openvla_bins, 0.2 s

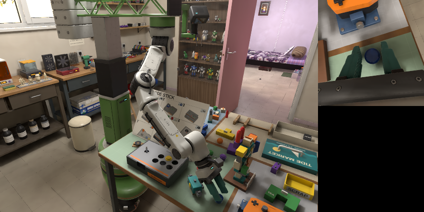R 240 342 764, 46 89 -8, -71 31 -63, 39. Base. Camera 686, -1 -90 -43

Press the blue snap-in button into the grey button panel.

128 129 128 128 128 128 107 128 128 128
